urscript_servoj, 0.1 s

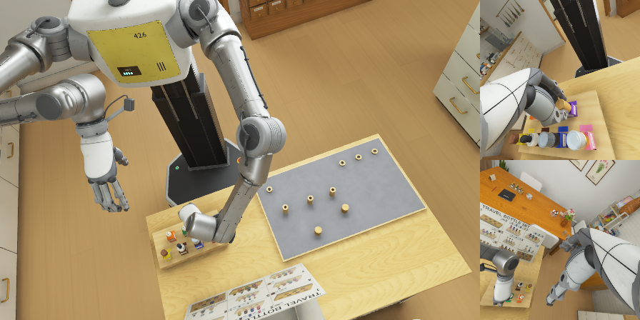R joints 99 42 -65 104 -109 94 -98, 563 10 548, 0 0 -100, 100 0 0, 104, tips 9 -10 133, 25 112 135, 7 113 135, -11 113 131. L joints 70 33 -114 69 -38 54 55, 504 85 92, 0 -1 -100, 79 61 0, 17, tips 16 -33 134, 26 -67 136, 7 -66 135, -11 -47 60. Torso joints 877. Base. Camera 951 365 1253, -51 -9 -86, 5 99 -13
servoj([1.7347, 0.7287, -1.1383, 1.8187, -1.9029, 1.6378, -1.7157]) # right
rq_move(0) # right
set_thumb([0.009, -0.010, 0.133]) # right
set_index([0.025, 0.112, 0.135]) # right
set_middle([0.007, 0.113, 0.135]) # right
set_ring([-0.011, 0.113, 0.131]) # right
servoj([1.2274, 0.5755, -1.9877, 1.1959, -0.6707, 0.9431, 0.9631]) # left
rq_move(214) # left
set_thumb([0.016, -0.033, 0.134]) # left
set_index([0.026, -0.067, 0.136]) # left
set_middle([0.007, -0.066, 0.135]) # left
set_ring([-0.011, -0.047, 0.060]) # left
set_torso([0.877])
set_base([0.000, 0.000, 0.0000])

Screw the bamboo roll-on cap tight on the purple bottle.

servoj([1.7358, 0.7269, -1.1381, 1.8183, -1.9024, 1.6386, -1.7146]) # right
servoj([1.2465, 0.5174, -2.0058, 1.1229, -0.7047, 1.0656, 0.8439]) # left
rq_move(211) # left
set_middle([0.007, -0.067, 0.135]) # left
set_ring([-0.011, -0.046, 0.060]) # left
set_base([0.000, 0.000, -0.0001])
